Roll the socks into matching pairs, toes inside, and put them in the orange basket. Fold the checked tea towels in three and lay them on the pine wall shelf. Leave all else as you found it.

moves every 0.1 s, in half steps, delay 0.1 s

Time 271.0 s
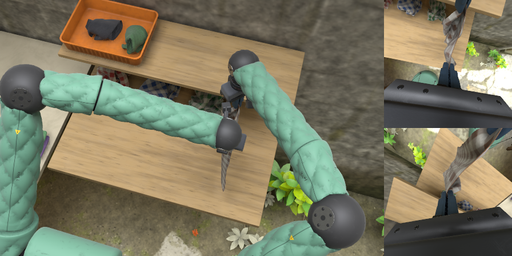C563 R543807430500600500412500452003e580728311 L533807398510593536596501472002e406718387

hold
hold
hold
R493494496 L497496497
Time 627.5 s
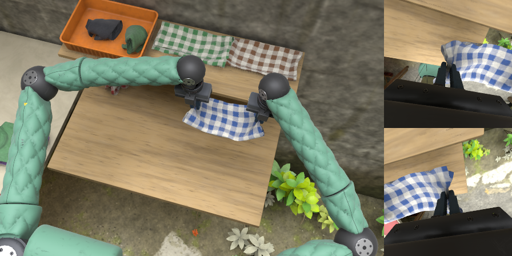C563 R563820425495600506596507472007e620811318 L511819438508600503596493472010e384795442

R550468556e484484538 L552468553
R550472560e481476541 L552470560
R548474561e479466540 L548474563
R543476560e477472547 L543478560
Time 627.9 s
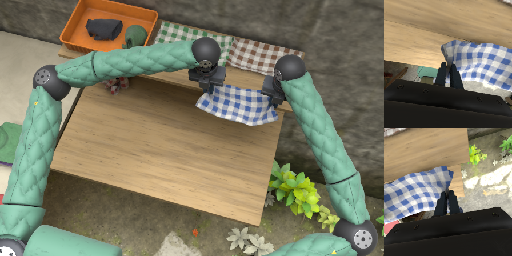C563 R575813436495600506596507472007e618804323 L522813450508600502596493472010e396791440

R533482555e477488549 L535484554
R528488550e477496553 L528490550
R522496545e479502546 L520496546
R520498544e477502549 L519498542
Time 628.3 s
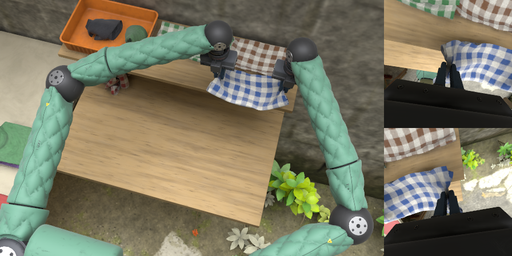C563 R583810448495600506596507472007e614799330 L531810462508600502596493472010e406789437

R517500541e478502544 L517500541
R513500536 L515502535
R512504532 L512504532
R509506531 L509506531
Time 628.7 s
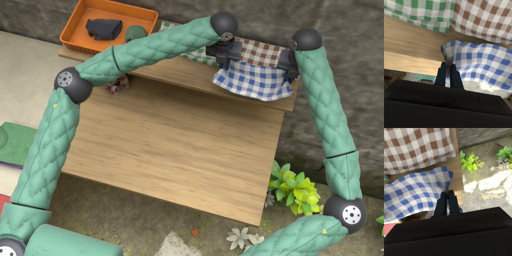C563 R587810457495600506596507472007e611799336 L534810470508600503596493472010e412789436

R505506524 L507508523
R503506516 L502508514
R500502506 L500502506
hold
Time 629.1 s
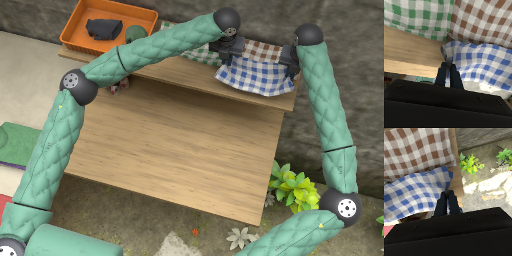C563 R590812463495600506596506472007e608799340 L537812476508600503596493472010e416790435

L497496497
hold
hold
hold
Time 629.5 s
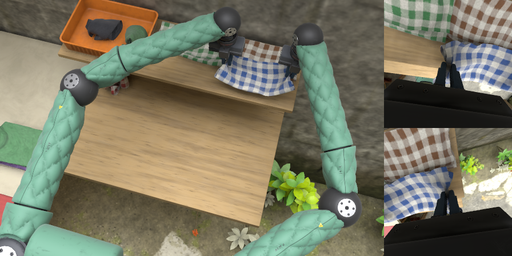C563 R590813463495600507596506472007e608799341 L537813477508600503596493472010e416790435

L496498499
hold
L495496497
hold
hold
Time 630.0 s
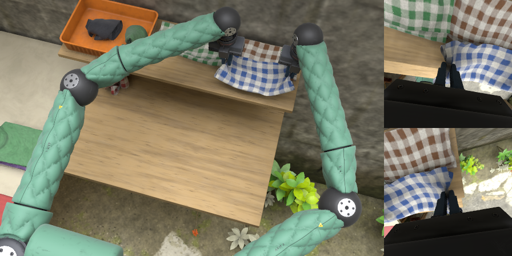C563 R590813463495600506596506472007e608799341 L537813477508600503596493472010e416790435

hold
R498502499 L493504498
R498510499 L491510499
R498518499 L490518501
R498522499 L489524499
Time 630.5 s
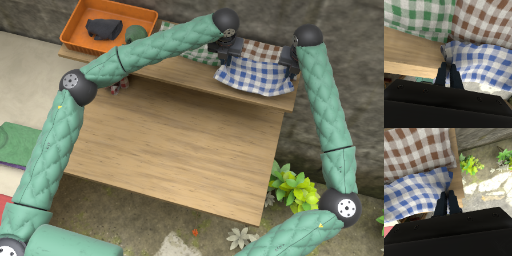C563 R590815463495600507596506472007e609800340 L536814477508600503596493472010e415791435

R499524496 L489528499
R499524496502500501500 L491524499
R499522496e498514507 L491522499e511518501
R499522496 L493524498e513520500
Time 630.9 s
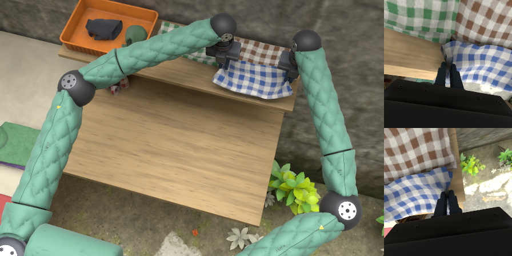C563 R590820463495600507596507472007e610803339 L535820477508600503596493472010e412795437

R499522498 L492524500e513520500
R499524498 L492524500
R499522498 L494522500
R499520498 L495522497
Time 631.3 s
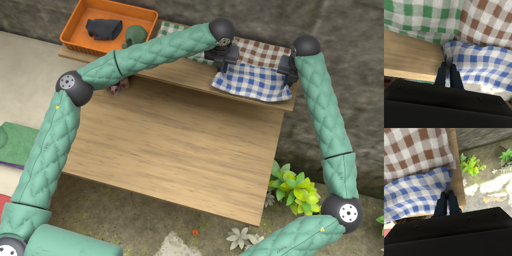C563 R591825463495600507596507472007e611805338 L534825478508600503596493472010e410797438

R499514498 L497514497
R499510496 L497510497
R499502496
hold
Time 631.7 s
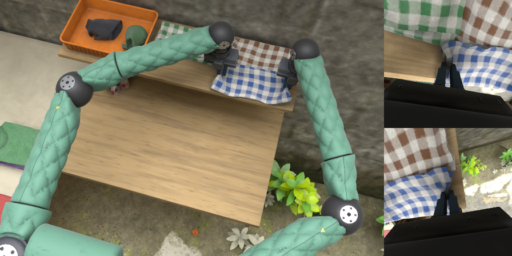C563 R591830463495600507596507472007e612807337 L534830478508600503596493472010e410799439

hold
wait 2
R496498499 L496498501
R496498499499500498505 L497498505502500499507
R496498499 L497498505
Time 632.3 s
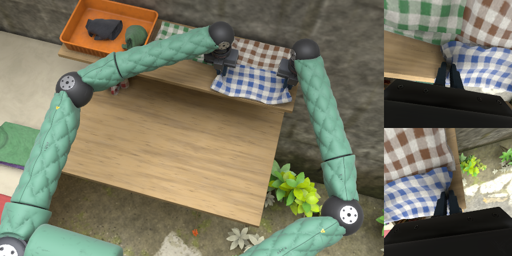C563 R591830463495600507596507472007e612807337 L534830478508600503596493472010e410800439

R496496499498500501518 L495498504500500500514
R499496498 L492496502
R501496498500500500534 L492496500500500500517
R505496496 L490496501
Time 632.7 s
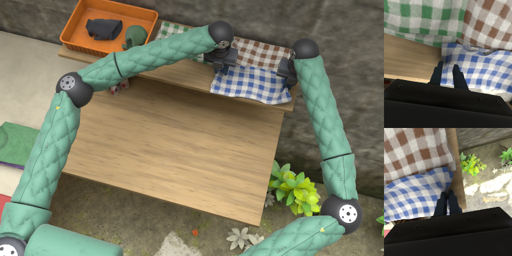C563 R591830463494600506596507472007e611807338 L533830479508600503596493472024e410800439

R505496496500500500540 L490496501500500500509
R505492496499500498530 L489494499
R503488495499500498510 L489488499
R500472494 L489474499
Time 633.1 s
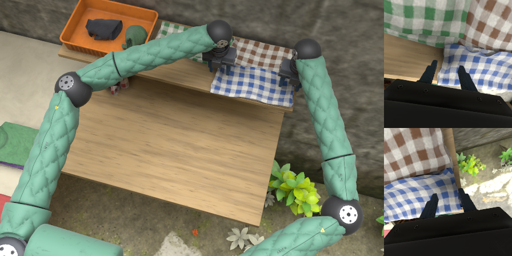C563 R593830463494600506596507472050e612807337 L532830480508600503596493471050e408800439

R500458494 L491458497
R500450492501500498500 L489450493501500502500
R499450490e488480516 L489450491e522478489
R496460487501500498500 L484462490502500501500
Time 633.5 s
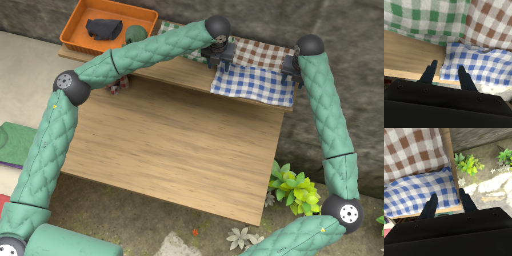C563 R594823462496600507596506472051e611805337 L531823479507600503596494472050e408797439

R494472487501500496500 L480474489
R493486492 L485486492
hold
hold
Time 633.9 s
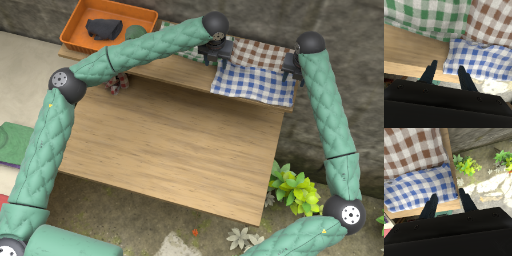C563 R593817460498600507596504472051e611801336 L528818478507600505596495472050e406793438

hold
hold
hold
R494492495 L494494495
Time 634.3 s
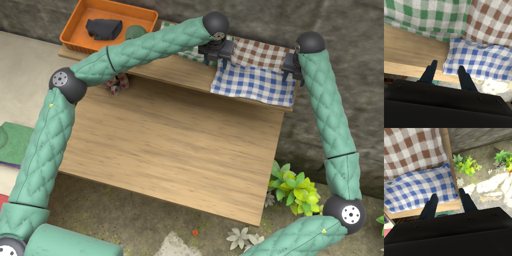C563 R594818460498600507596504472051e611801336 L528818478507600504596495472050e406793438

R494492495
hold
hold
hold
R487494477502500499500 L471492482502500501500
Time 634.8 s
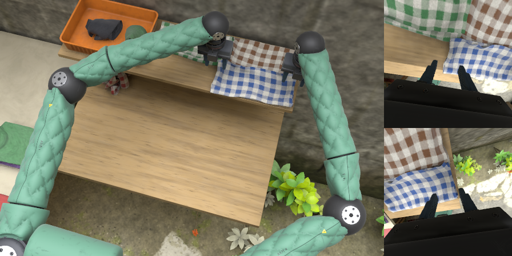C563 R593817460498600507596504472051e611801336 L528817477507600504596495472050e406793438

R474490456503500497500 L445488463505500503500
R462486436505500494500 L422486449505498503500
R456484430505500494500 L411488441505500503500e428502511
R455490428505500494500 L405492441e421502509
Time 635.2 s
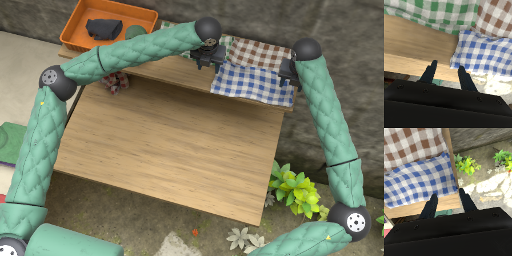C563 R589816452500600509596503472051e615802329 L519816471505600507596497472050e395792440

R457494434505500496497e514502464 L405494443502500501500
R463496447503500497500e512504469 L410498452502498501500
R466496456503500497500 L417502461504500501500
R464502463504500499500 L416512463506500500500
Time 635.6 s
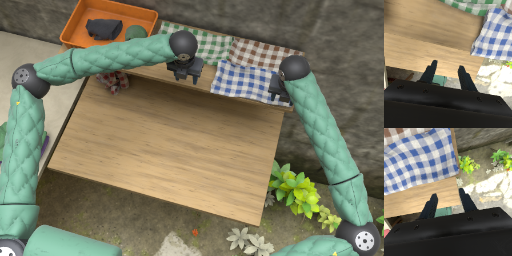C563 R581815439504599513596500472049e619802319 L500815460504599511596499472050e375792441

R463502469504500499500 L414522464508500500500
R464504471506500498500 L411534462508500498500
R460506472506500498500 L409544461508500498500
R459510475506500498500 L410554465508500498500
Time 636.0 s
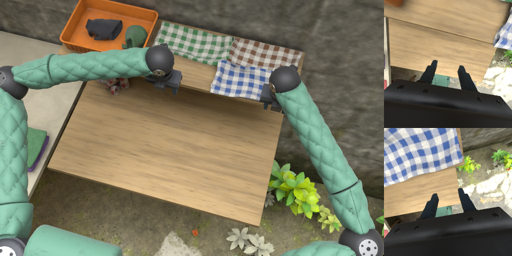C563 R574816432505598517596499472048e621804314 L483820452505598517596500472050e357795441

R462514478504500499497 L411560469508498498500e412534487
R463516480504500499500 L413566476508500498500e416538484
R463516480504500501500 L416566480508500498500
R461516481506500500500 L419568487508500498500
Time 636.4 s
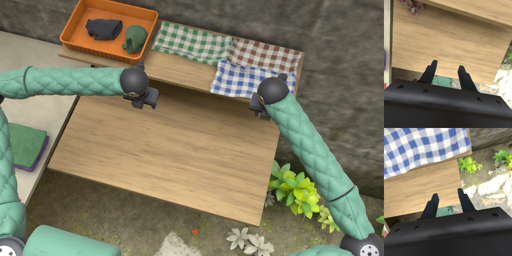C563 R566820427507598520596499472045e622805312 L465833446507597523596500472050e337802437

R461514481506500498500 L424566496510500497500
R459514481506498498500 L428564505510500497500
R459514481506496498500 L431564513510500497500
R461516483508492498497e501506502 L434566522510500497500e434540468
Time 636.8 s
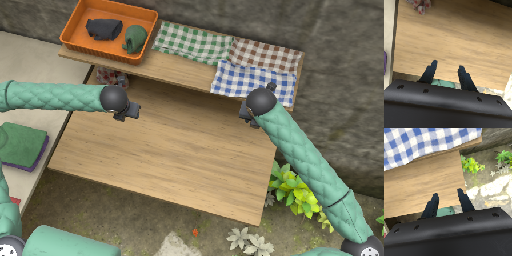C563 R558824423507597525596500472045e622807310 L449848445509595530596500472050e319811432

R459518483510490497500e500504500 L433572529510500497500e433540466
R459522483510490497500 L435574532511500496500e434546464
R457522484510492497500 L437576534511500496500e441546464
R458524486510492497500e499512509 L440576537511500496500e445542464
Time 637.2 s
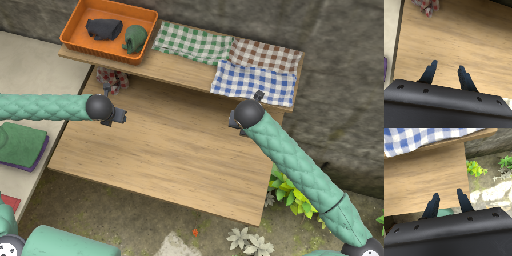C563 R551828420508595531598499478042e623808308 L435863451511592536596500472050e303820424

R458524486508490498500 L445576538511500496500e452542465
R460522487510490497500 L449568539511500496500e461538468
R460522487510490497497 L453566537511500496500e466532471
R460520487510490497497 L460556539511500496500
